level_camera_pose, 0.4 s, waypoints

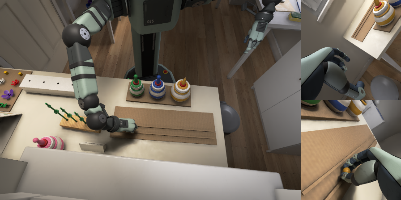R -83 700 220, 1 100 0, 99 -1 16, 10, tips 13 26 105, 20 47 106, 5 49 106, -8 35 48. L 453 517 557, 0 100 0, 27 0 96, 38, tips 13 -5 95, 13 -74 96, 5 -37 62, -8 -34 55. Base. Camera 1478, 2 88 47, 100 -2 0
R479675305501600500599499516010t500500500i500500500m500500500r500500500 L613629389500600500527500596038t500500500i500500500m500500500r500500500 B500500500

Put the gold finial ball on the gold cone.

R481672306501600500599499517000t501513496i499494498m500492497r500501499 Li500500501
